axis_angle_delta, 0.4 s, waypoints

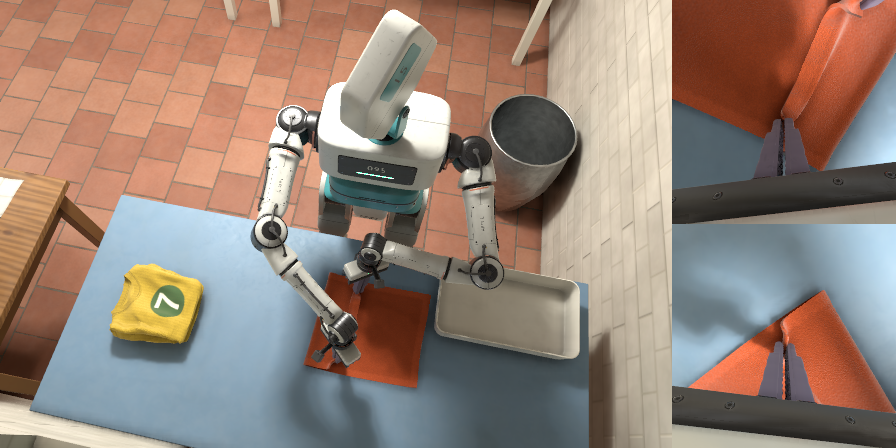R 571 -18 32, 13 -1 -99, -71 -70 -9, 5. L 353 7 33, 18 -8 -98, 57 -80 17, 4. Base. Camera 806 9 1536, -40 -7 -91, -19 98 1

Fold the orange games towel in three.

right position: 0.0 0.3 0.0; rotation: 0.62 0.78 0.10 1.4; gripper: 2.2
left position: 0.0 0.2 -0.1; rotation: 0.97 -0.24 0.01 4.6; gripper: 2.2
base: 0.0 0.0 0.0
